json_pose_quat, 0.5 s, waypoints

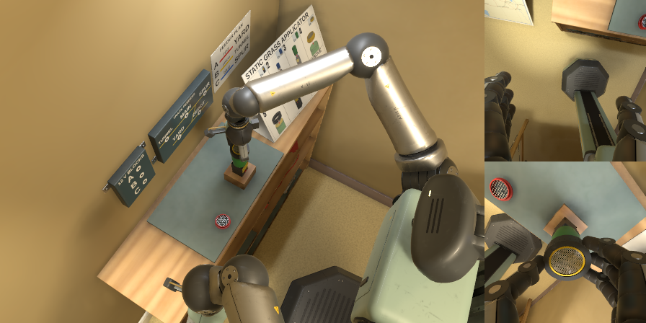R 578 -198 204, -1 -3 -100, 66 -75 1, 53, tips 0 -33 145, 23 30 146, 0 37 147, -23 29 146. L 409 262 346, 0 0 -100, 0 -100 0, 126, tips 0 76 145, 23 -74 147, 0 -74 147, -23 -74 147. Base. Camera 300 349 1234, 21 -43 -88, -90 -44 0
{"right": {"position": [0.578, -0.198, 0.204], "rotation": [0.012, 0.935, 0.353, -0.011], "gripper": 0.053, "thumb": [0.000, -0.033, 0.145], "index": [0.023, 0.030, 0.146], "middle": [0.000, 0.037, 0.147], "ring": [-0.023, 0.029, 0.146]}, "left": {"position": [0.409, 0.262, 0.346], "rotation": [0.000, 1.000, 0.001, -0.001], "gripper": 0.126, "thumb": [0.000, 0.076, 0.145], "index": [0.023, -0.074, 0.147], "middle": [0.000, -0.074, 0.147], "ring": [-0.023, -0.074, 0.147]}, "base": [0.000, 0.000, 0.000]}

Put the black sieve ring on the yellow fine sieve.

{"right": {"position": [0.580, -0.198, 0.201], "rotation": [0.007, 0.998, 0.065, -0.011], "gripper": 0.038, "thumb": [0.000, -0.015, 0.140], "index": [0.023, 0.022, 0.144], "middle": [0.000, 0.020, 0.144], "ring": [-0.023, 0.023, 0.145]}}
